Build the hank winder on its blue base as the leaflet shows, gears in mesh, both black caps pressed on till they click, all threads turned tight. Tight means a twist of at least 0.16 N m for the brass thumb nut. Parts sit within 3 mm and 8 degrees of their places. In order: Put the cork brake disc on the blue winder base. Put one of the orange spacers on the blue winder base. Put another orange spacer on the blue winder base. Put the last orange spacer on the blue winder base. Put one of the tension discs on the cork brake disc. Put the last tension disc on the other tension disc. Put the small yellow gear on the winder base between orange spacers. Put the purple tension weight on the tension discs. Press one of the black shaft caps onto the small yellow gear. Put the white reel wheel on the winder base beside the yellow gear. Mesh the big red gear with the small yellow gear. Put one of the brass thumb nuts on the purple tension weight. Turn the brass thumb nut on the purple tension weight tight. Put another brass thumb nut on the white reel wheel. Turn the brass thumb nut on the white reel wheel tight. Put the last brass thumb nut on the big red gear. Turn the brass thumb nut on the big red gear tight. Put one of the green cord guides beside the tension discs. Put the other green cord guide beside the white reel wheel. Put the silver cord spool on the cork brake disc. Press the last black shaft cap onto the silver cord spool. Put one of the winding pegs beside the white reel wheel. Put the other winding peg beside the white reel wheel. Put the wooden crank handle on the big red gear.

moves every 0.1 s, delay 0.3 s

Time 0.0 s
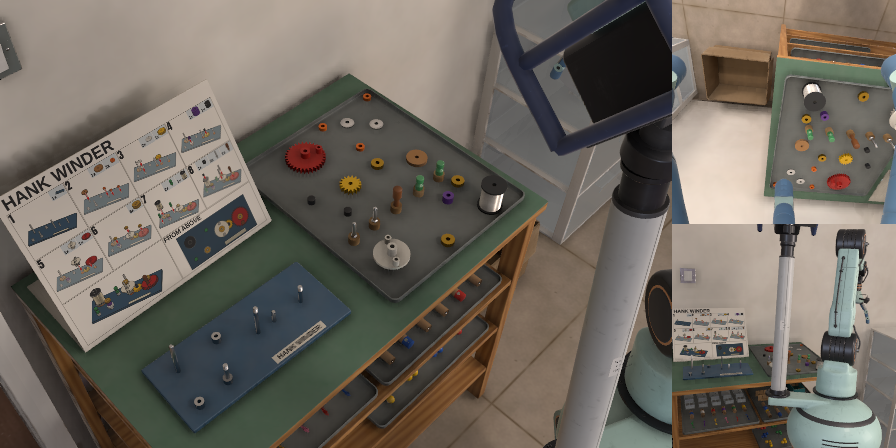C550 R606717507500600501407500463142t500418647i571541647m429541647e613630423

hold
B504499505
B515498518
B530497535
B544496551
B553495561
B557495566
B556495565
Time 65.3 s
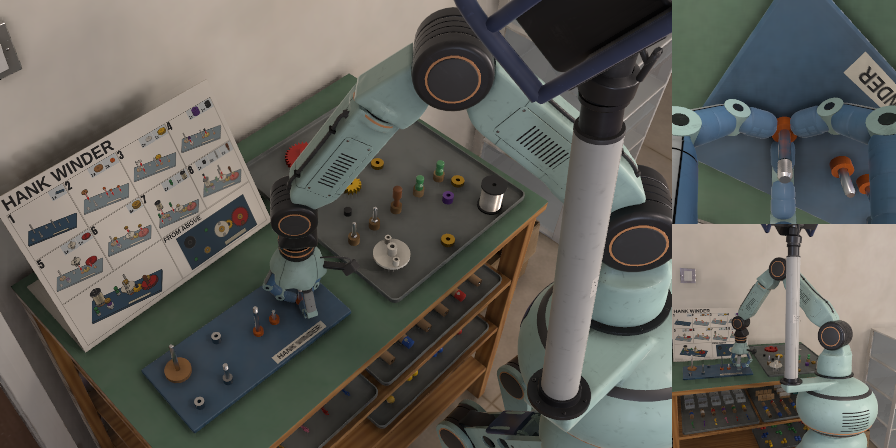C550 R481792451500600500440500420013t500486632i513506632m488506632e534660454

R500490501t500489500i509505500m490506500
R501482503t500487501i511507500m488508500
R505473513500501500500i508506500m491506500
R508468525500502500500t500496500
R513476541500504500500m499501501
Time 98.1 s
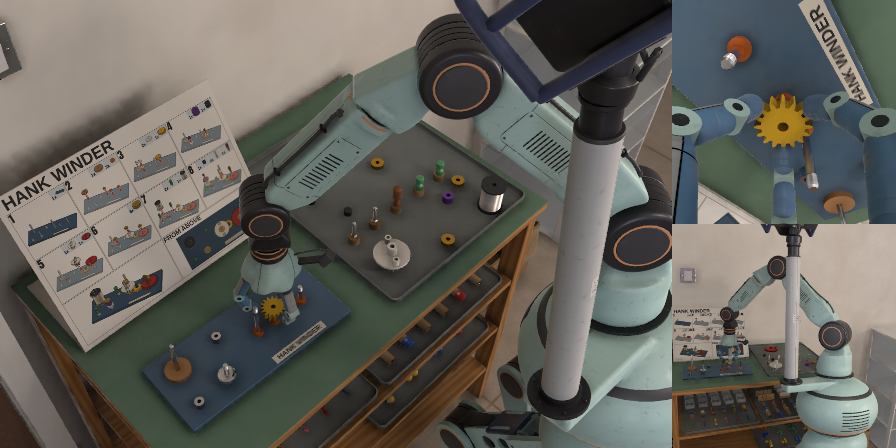C550 R471780440500600500463500407038t500474646i521512646m473516646e535658448

R500506500
R500505500
R500505500t500506498i494495497m505497498
R500505500
R500505500
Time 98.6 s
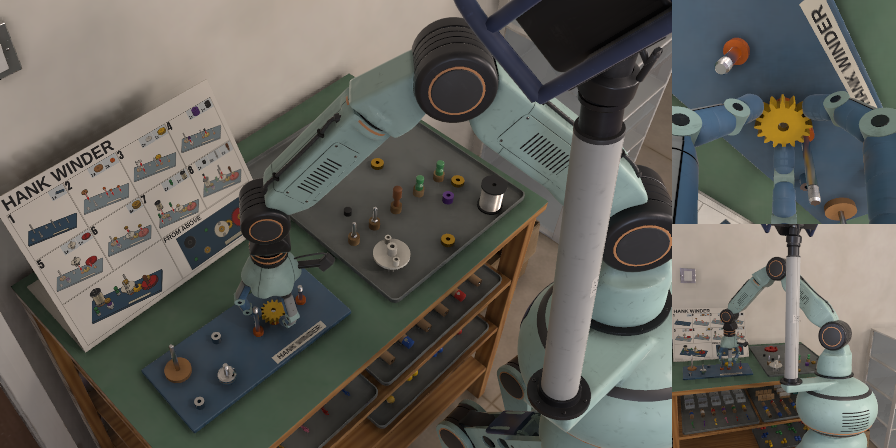C550 R471783440500600500463500407039t500474646i521512646m473516646e534660448

R500505500m505496498
R500504500
R500502500t500507497i492493497m507495498
Rt500508497i490493496m508495498
Rt500509497
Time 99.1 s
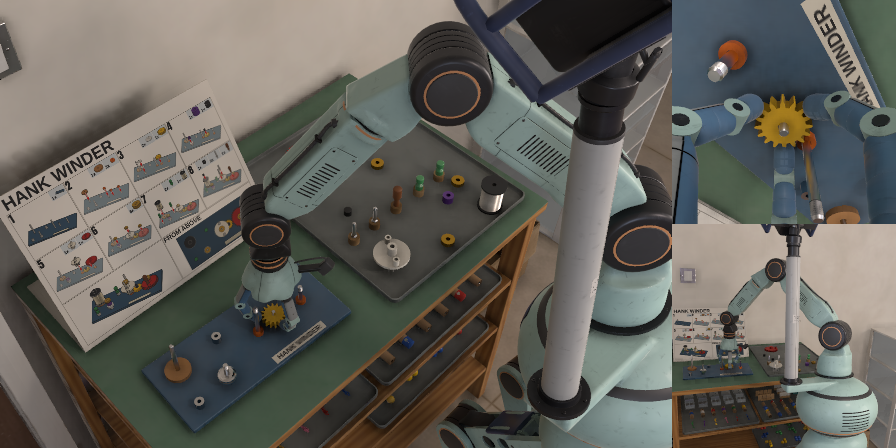C550 R471785440500600500463500407039t500474646i522512646m473516646e532661448

hold
Rt500504499i495496498m504497499
R500500500t500499500i500499500m500500499
R500499500t500498500i502501500m498501500
R500499500t500496500i504502500m497502500
R500494500t500496500i504502500m496502500
R501486501t500496500i505503500m497502500
R506475505500502500500t500497500i504503500m501500500
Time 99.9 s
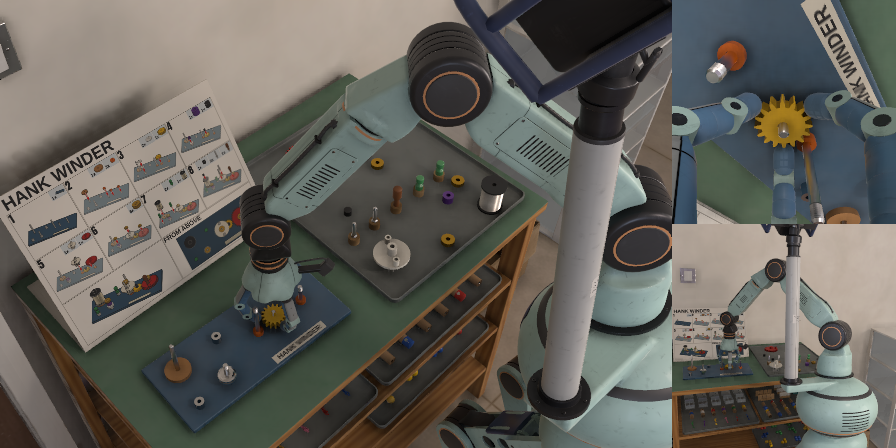C550 R471786440500600500463500407042t500472646i523513646m471516646e532661448

R515464513500504500500t500498500i503502500m502499500
R527464524500508500500
R537474534500511500500t500499500
R543486539500513499500
R547495541500514499500
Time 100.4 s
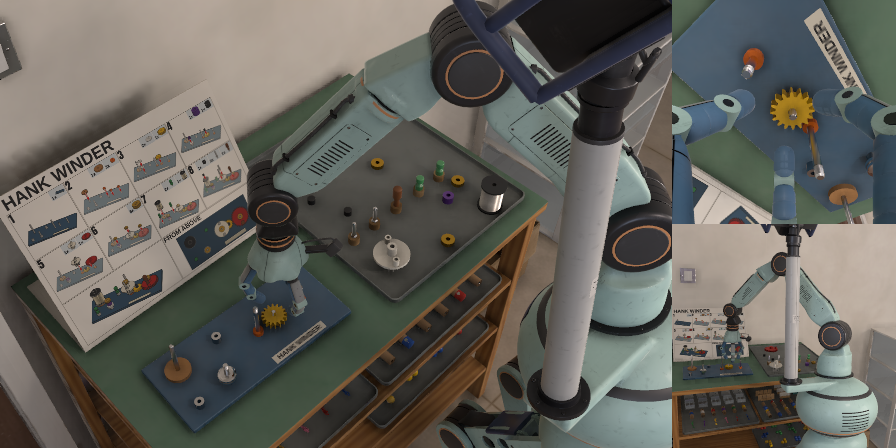C550 R476773444499600500459500409051t500467646i529516646m470517646e539654449

R547499542500515499500
R547500542501515499500
R547500541501514499500
R547500541500514499500
R546500542500514499500
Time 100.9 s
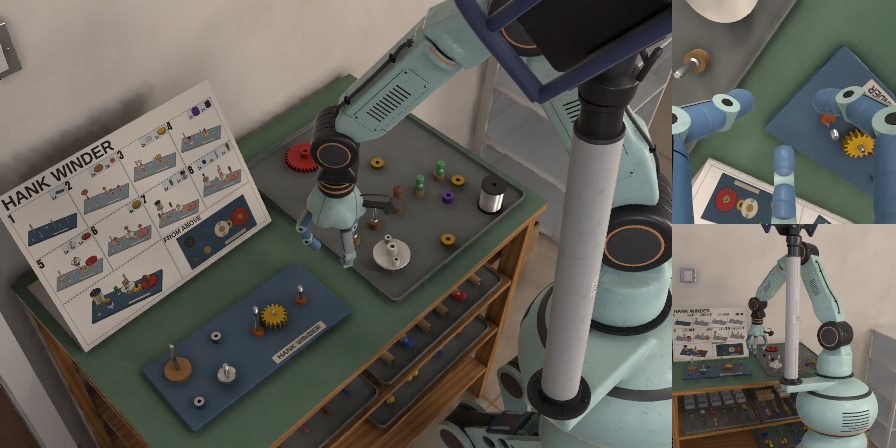C550 R497768464499600499439499420052t500466646i529517646m471517646e557642458

R546501542501514499500
R546501542501514499500
R547500543501515499500
R547502542501515499500
R546508541500514499500
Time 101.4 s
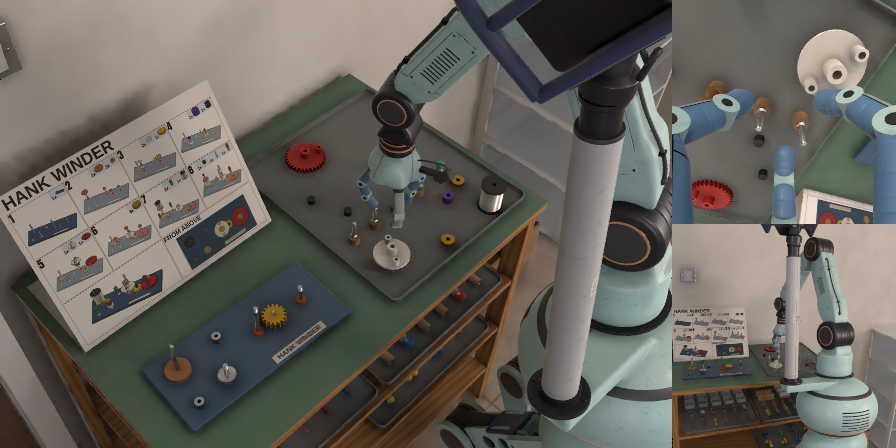C550 R524768489499600499419499441052t500466646i529517646m471517646e570637465

R541518538500512499500
R533530531501510499500
R522532520501507499500
R511526510
R503516504
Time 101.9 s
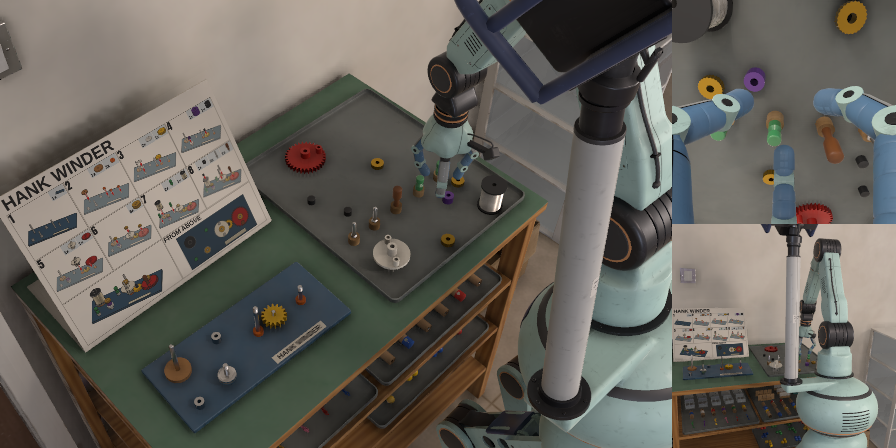C550 R547773511499600499407499463052t500466646i529517646m471517646e577637473

hold
hold
hold
R500503499t500504500i496498500m504498500
R500507499
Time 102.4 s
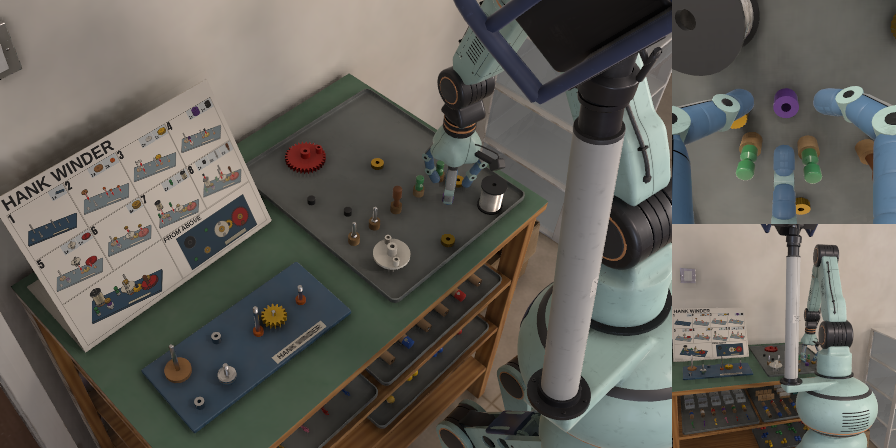C550 R552783515500600500405500467052t500466646i529517646m471517646e574643482

R500511500t500504500i496498500m504498500
R500513500t500504500i496498500m504498500
R500511500t500504500i496498500m503498500
R500507500t500501500i499500500m501499500
R500504500t500506498i491495497m508495497
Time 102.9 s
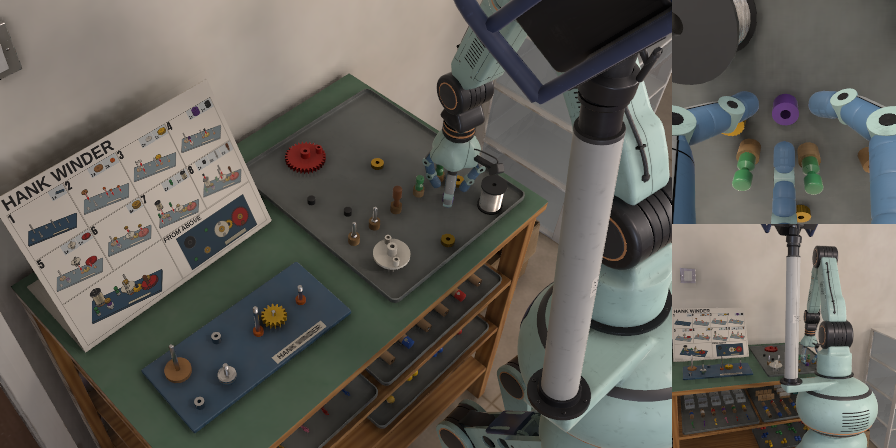C550 R552786514500600500406500467043t500471646i525515646m474515646e572644484

Rt500502500i499499500m502499500
Rt500507498i490494496m509495497
Rt500498501i502501501m498501501
Rt500502501i499499501m501499501
Ri500500502m500500502
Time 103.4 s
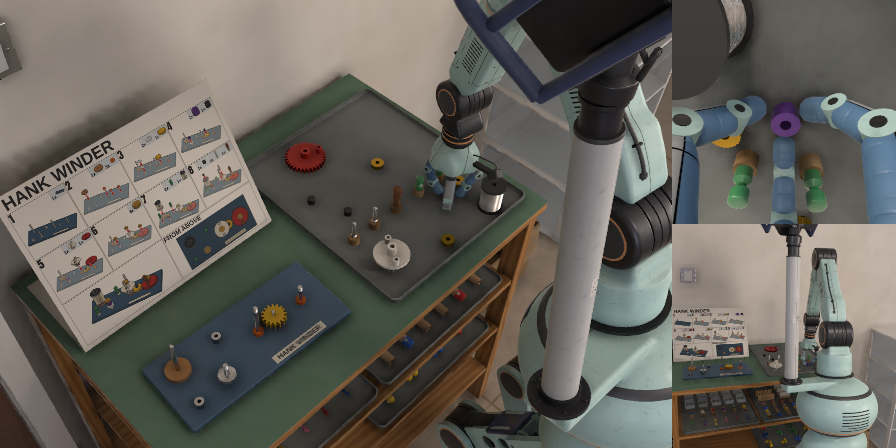C550 R552789514500600500406500467030t500476646i519511645m480512645e570646487

Rt500503500
Rt500504500i497498500m503498500
Rt500504500i496498500m504498500
Rt500504500m504498500
Rt500504500i496498500m504498500
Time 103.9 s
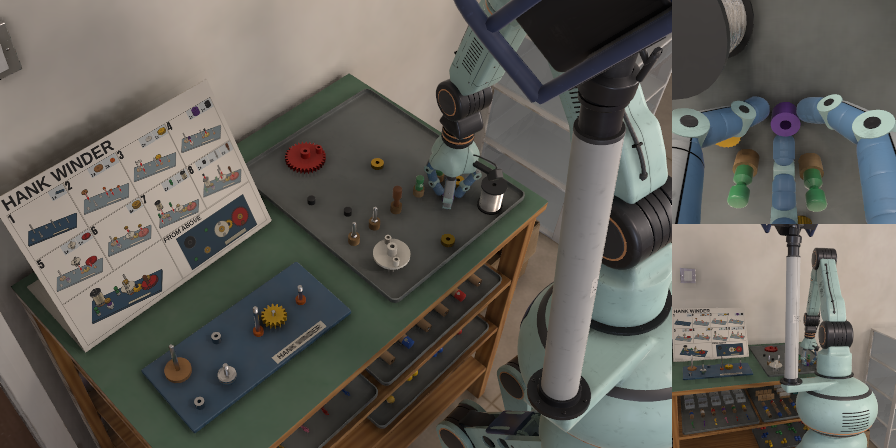C550 R552789515500600500406500467025t500479646i517510646m482510646e571646487

Rt500504500i501500500m499500500
Rt500502499i496498498m503498498
Rt500505497i492495496m508496496
Rt500507496i488493494m512493494
hold
R500498500m510495495
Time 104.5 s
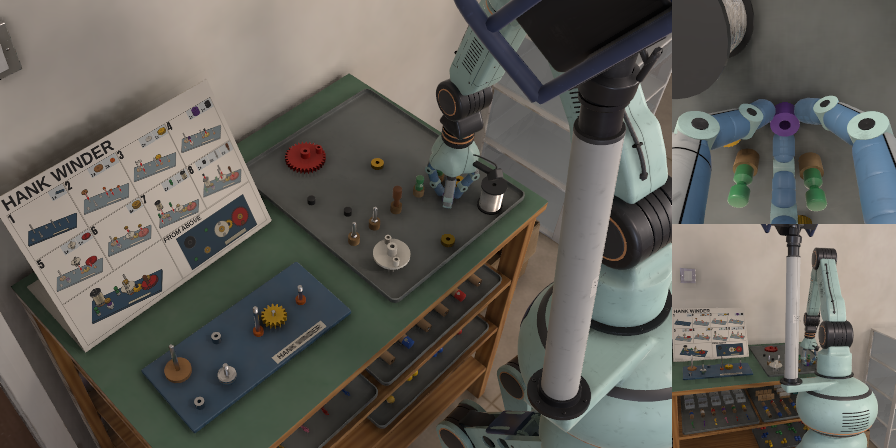C550 R552789515500600500406500467019t500484647i515509647m484509647e571646486

R500491499
R498482497
R490469489
R480458480
R469456468
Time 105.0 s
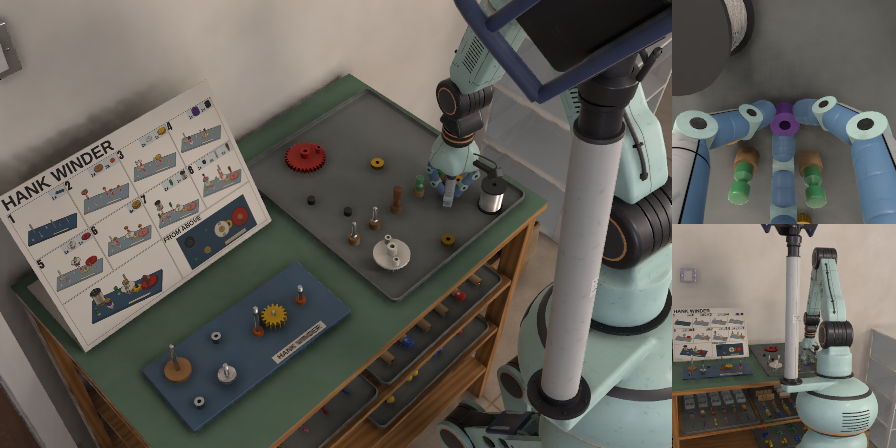C550 R552788514500600500405500467016t500484646i514508646m486508646e571645485

R460462459
R456476455
R455490454
R453497454
R453500453
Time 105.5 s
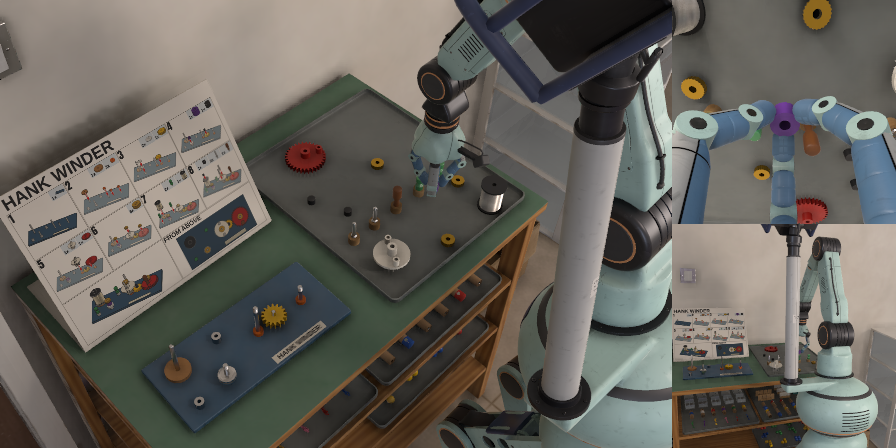C550 R539768501500600501405500467016t500484646i514508646m486508646e578635467

R454501453m510497495
R454501452
R454501453500499501500
R453501452
R453501452
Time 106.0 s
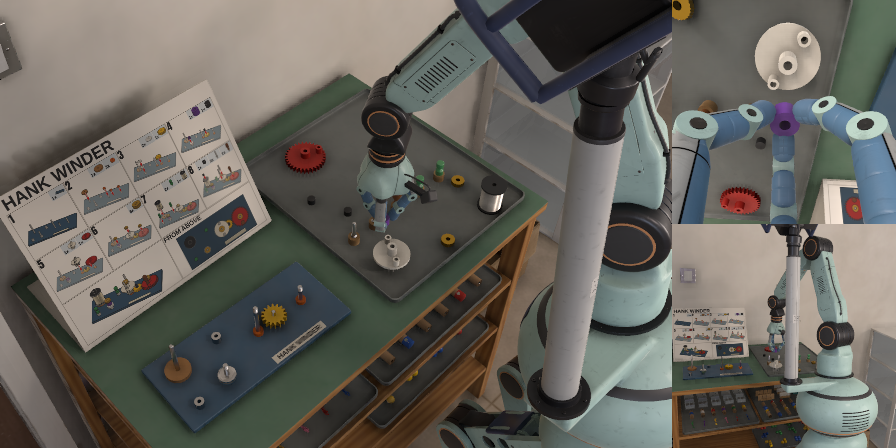C550 R515765476501600500405501467016t500484646i514508646m486508646e569636460

R454501453
R453501452
R453501452
R453501453499499500500
R453501453
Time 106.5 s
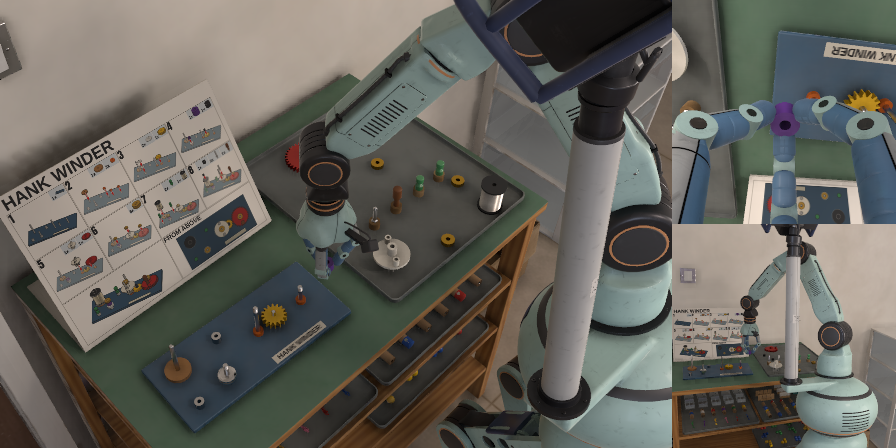C550 R493765453500600501406501467016t500484646i514508646m486508646e554642452

R454501453
R456502454i488495494m510496496
R464508463
R472514472
R484517484
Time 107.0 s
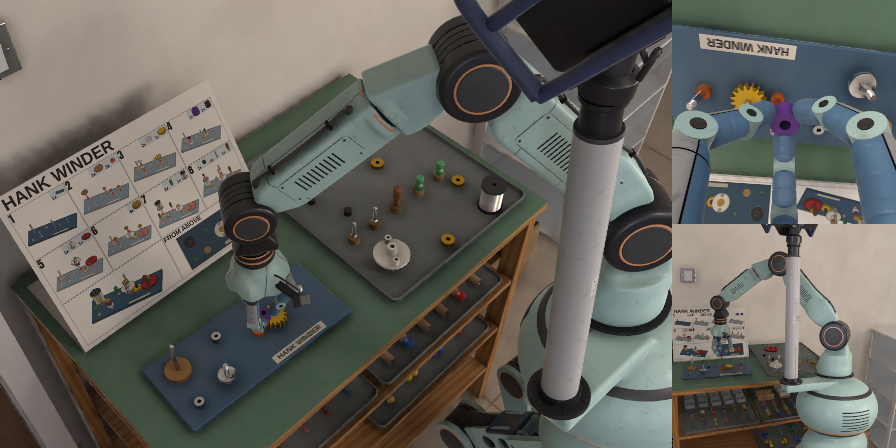C550 R468765427501600501406501466016t500484646i514508646m486508646e537655440

R494517494
R498510499
R500504500
hold
hold
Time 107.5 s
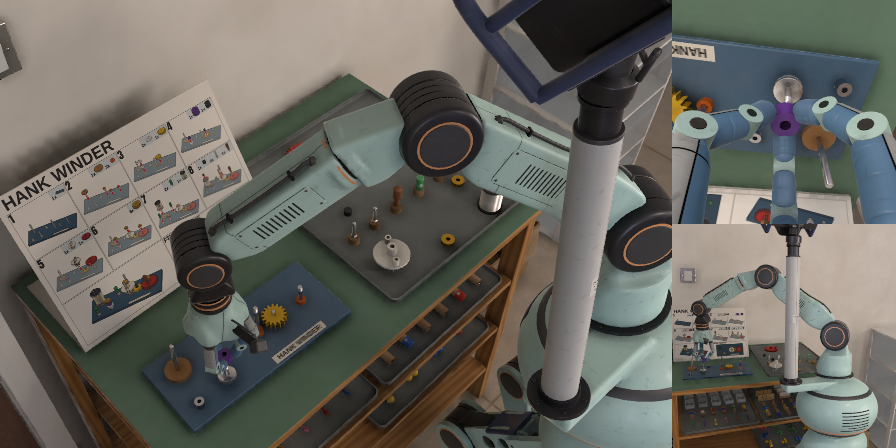C550 R454771411501600500406501466016t500484646i514508646m486508646e527668432

hold
R499501500
R499502499
R499503499
R500503499
R500503500
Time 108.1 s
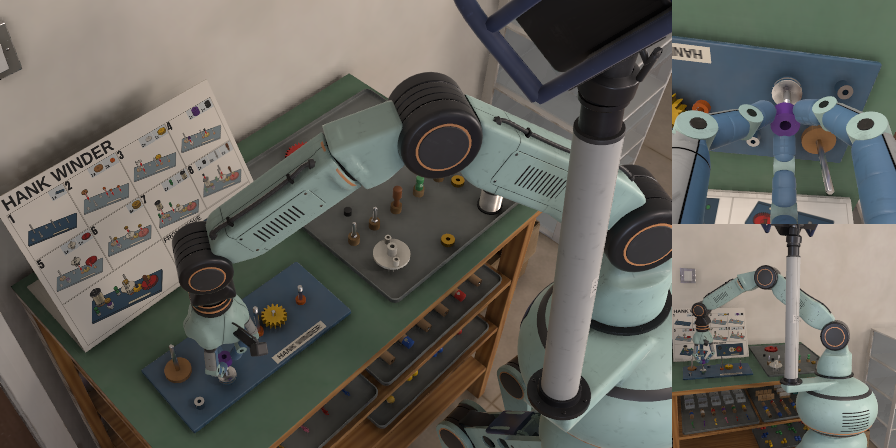C550 R454773411500600500406500466016t500484646i514508646m486508646e527669432

R500503500
R500504500
R500504500
R500504500
R500503500
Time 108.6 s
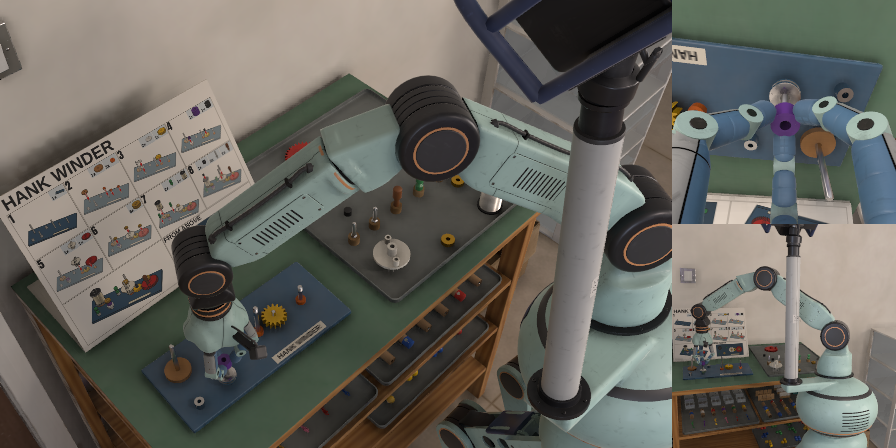C550 R453774411500600500406500466016t500484646i514508646m486508646e526670432

hold
hold
R500500500
hold
R500501500
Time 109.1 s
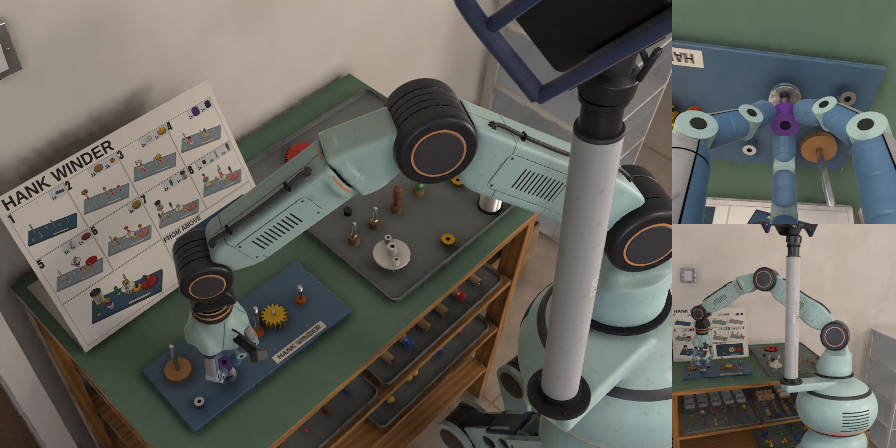C550 R453776411500600500406500466016t500484646i514508646m486508646e526670432

R500505500
R500509500i487494493
R500512500
R500511500
R500506500
R500502500
hold
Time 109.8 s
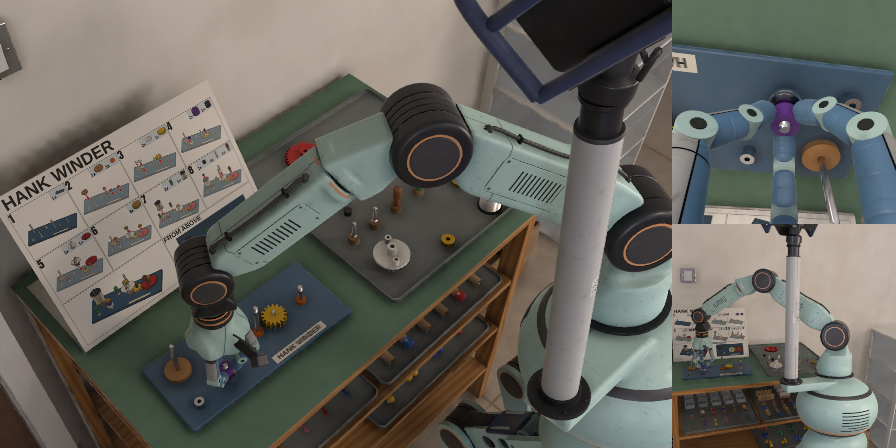C550 R454780411501600500406501466016t500484646i514508646m486508646e525672431

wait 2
R500500500t500503499i494497497m505498498
R500499500t500501500i499500500m501500500
Rt500498500i502501500m498501500
R500497500t500496500i503502500m496502500
R500490501t500495500i503502500m496502500
R501481503t500497500m497502500
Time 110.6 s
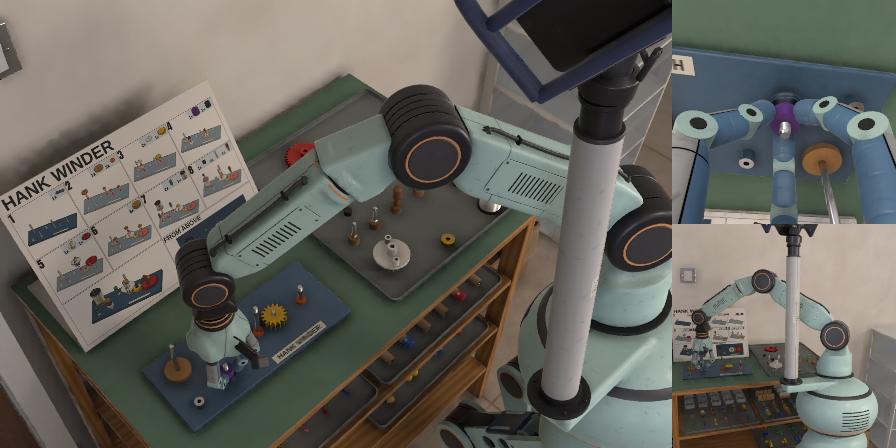C550 R454781411500600500406500466017t500484646i515509646m485508646e524673431

R504470513t500498500i502501500
R508463525500499500500t500498500i502501500m499501500
R513470540
R516484551
R517494555500499500500
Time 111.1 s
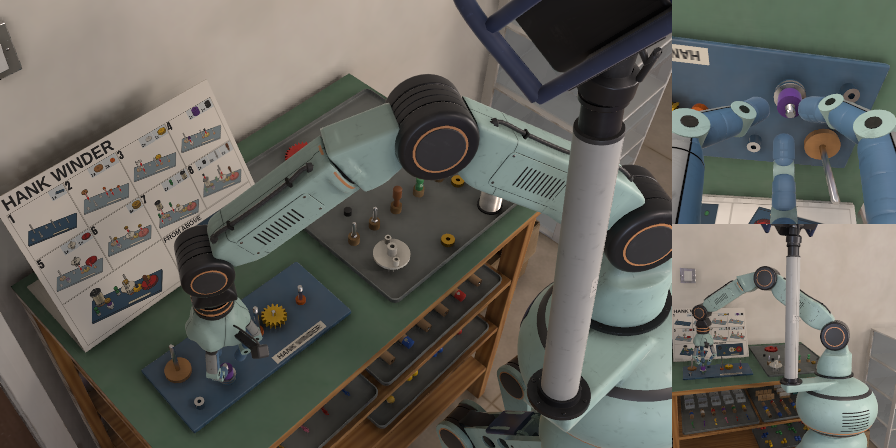C550 R454773413500600500406500466027t500479646i518511647m481511647e527668433

R518498557
R519500558500499499500
R519500558
R519500558501499499500
R518500557501499500500
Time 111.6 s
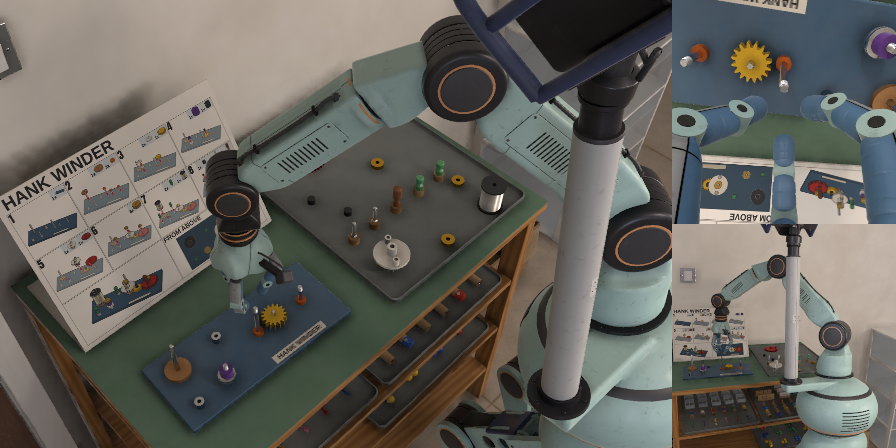C550 R461765436499600500407499464029t500477646i520512647m481511647e537656447

R518500558
R519500558500499500500
R518500557
R518502557501499499500
R518511556501499499500
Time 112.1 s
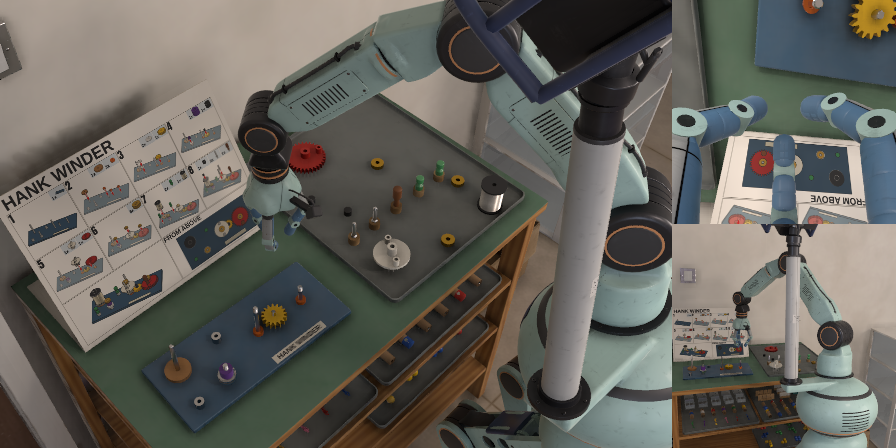C550 R472765471500600500407499463030t500477646i520512647m481511647e543653461

R517522555
R514533546501499500500
R511538535
R506532519
R503522508
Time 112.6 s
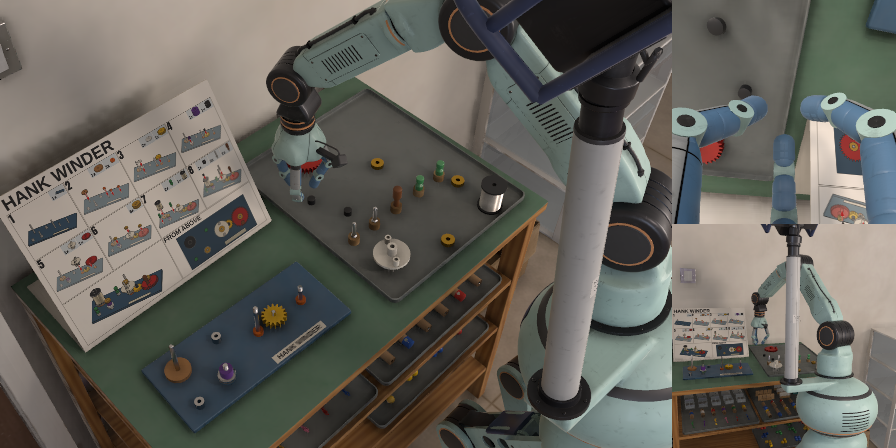C550 R481769502500600499408500461030t500477646i520512647m481511647e546656474

R501510501
R500503500
hold
hold
R500505499i499499500m501499500
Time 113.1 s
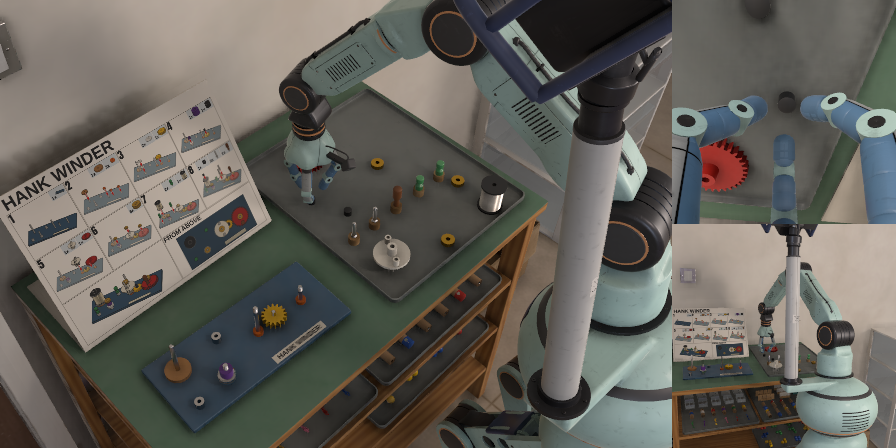C550 R484783512500600500408500460030t500477646i520512647m481511647e542664481

R499511498t500503499i495497498m505497498
R499514498t500499500i499500500m501500500
R500512500t500500501m499500500
R500507500i502501501m498501501
hold
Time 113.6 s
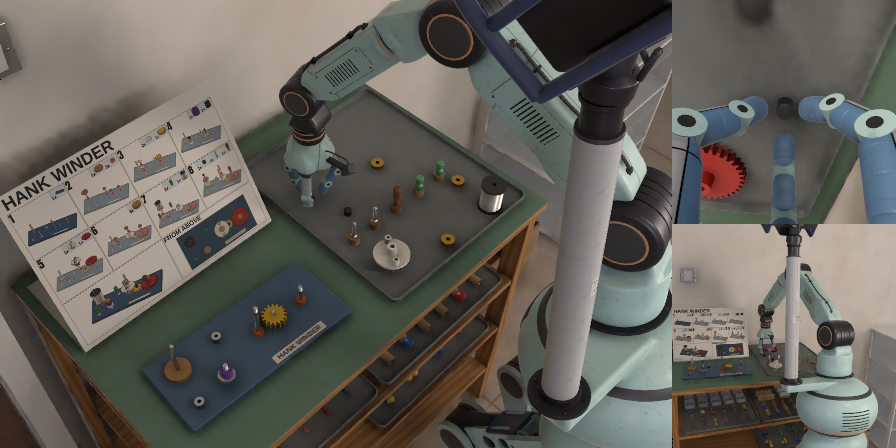C550 R484787512500600500408500460025t500478646i517510646m483510646e541665481

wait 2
Rt500506500i496497500m504498500
hold
Rt500506500i495497500m505497500
Rt500506500i495498500m505497500
Rt500506500i495498500m505497500
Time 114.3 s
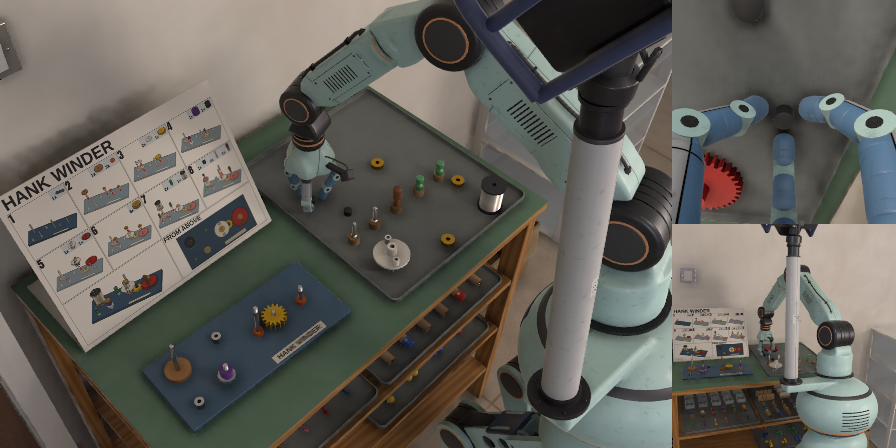C550 R484789512500600500408500460026t500479647i518510647m482510647e540667482

Rt500506500i495497500m505497500
Rt500503498i496498498m504498498
Rt500506496i492495495m508496495
Rt500509494i488493492m512493492
hold
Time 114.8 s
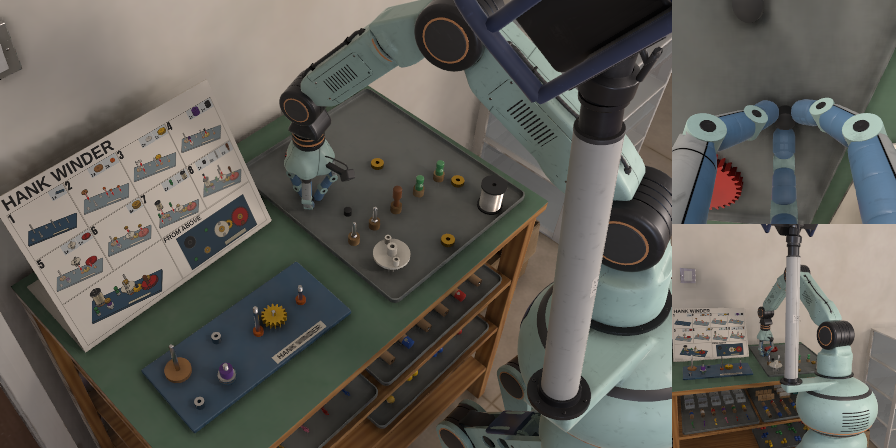C550 R484789512500600500408500460013t500487648i513508648m487508648e540667482

R500495500i489494494
R500487499m511494494
R499478492
R496470479
R492473464
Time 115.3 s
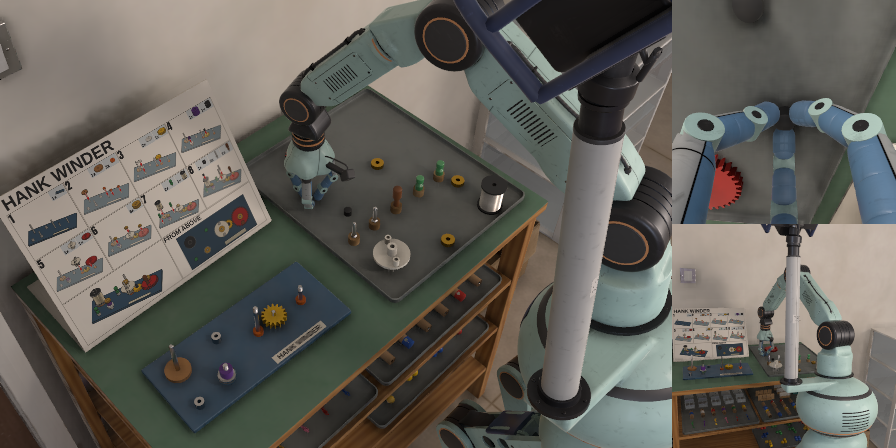C550 R484789512500600500408500460011t500487646i512507646m488507646e540666482

R489484449
R487495439
R487499436499499500500
R487500436
R487500436
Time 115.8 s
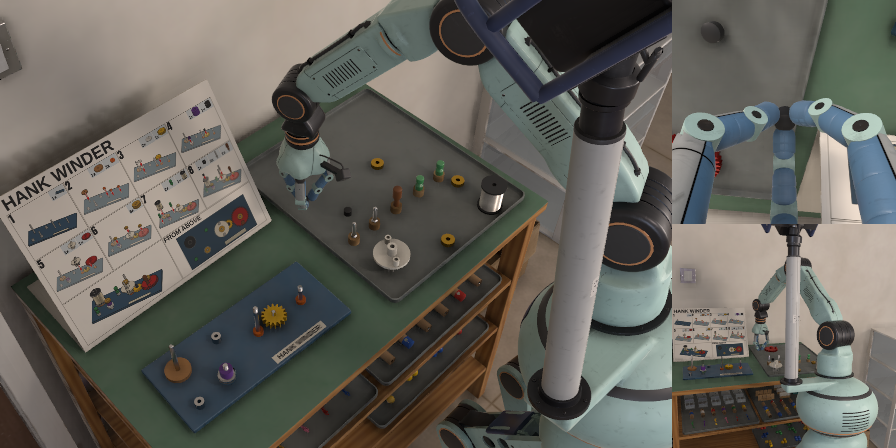C550 R481776497500600501408500460011t500487646i512507646m488507646e543658473

R487500435
R487500437
R488500442
R491501454
R494502470500499500500
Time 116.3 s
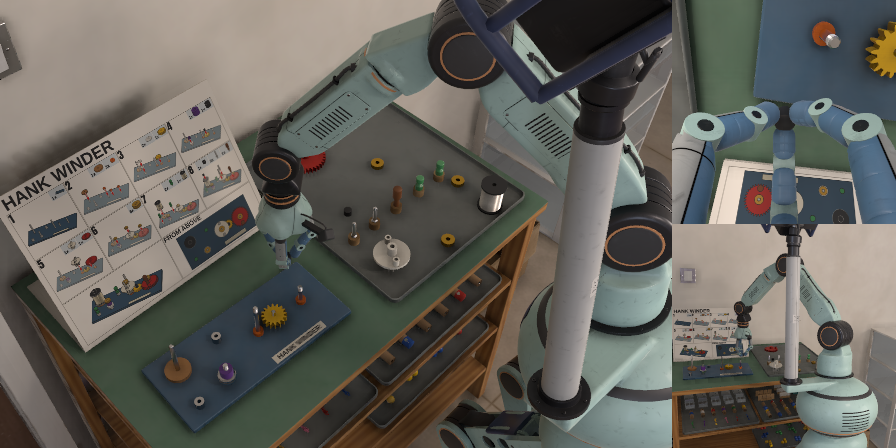C550 R474776462500600500409500459011t500487646i512507646m488507646e539655458

R497506486
R499507495
hold
R500500500499500500500
hold
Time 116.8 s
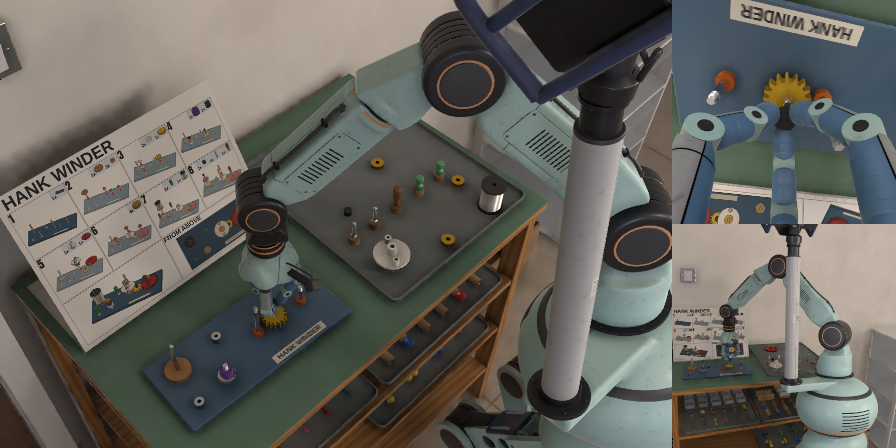C550 R471777441500600501409501459011t500487646i512507646m488507646e536657448

hold
R500501501
R500502501
R500503500
R499504500
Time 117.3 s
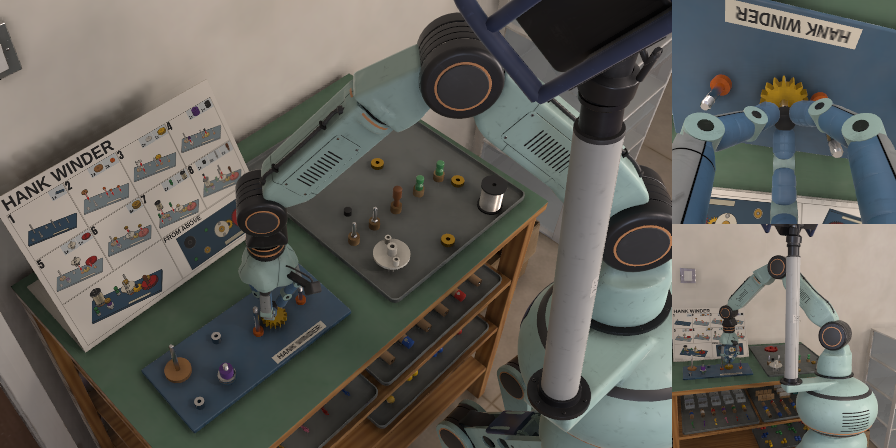C550 R470778440500600500409500459011t500487646i512507646m488507646e535658448

R499504500
R500504500
R500504500
R500504500
R500504500
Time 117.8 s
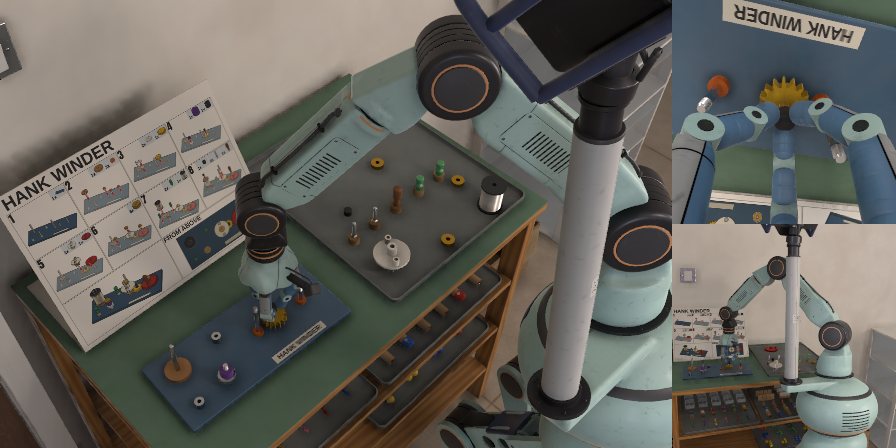C550 R470780440500600500409500459011t500487646i512507646m488507646e534659448

R500504500
R500503500
R500503500
R500503501
R500500500
